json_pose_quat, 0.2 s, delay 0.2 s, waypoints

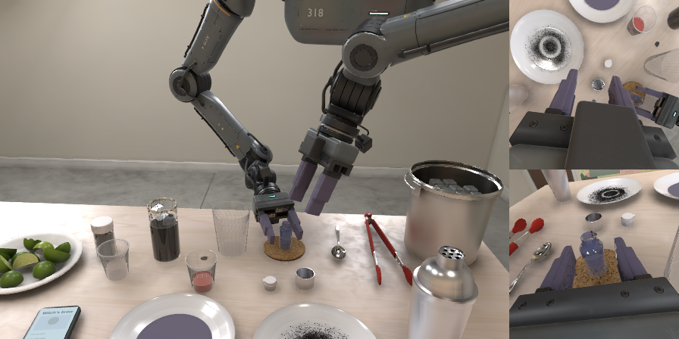R 242 -72 42, 74 62 -26, 64 -77 0, 58. L 386 12 219, 32 -27 -91, -66 -75 0, 48. Base. Camera 987 182 545, -84 -37 -40, -41 91 0
{"right": {"position": [0.242, -0.072, 0.042], "rotation": [0.208, -0.746, -0.272, -0.571], "gripper": 0.058}, "left": {"position": [0.386, 0.012, 0.219], "rotation": [0.073, 0.915, -0.342, 0.202], "gripper": 0.048}, "base": [0.000, 0.000, 0.000]}

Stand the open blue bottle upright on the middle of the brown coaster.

{"right": {"position": [0.238, -0.076, 0.047], "rotation": [0.208, -0.747, -0.269, -0.571]}}
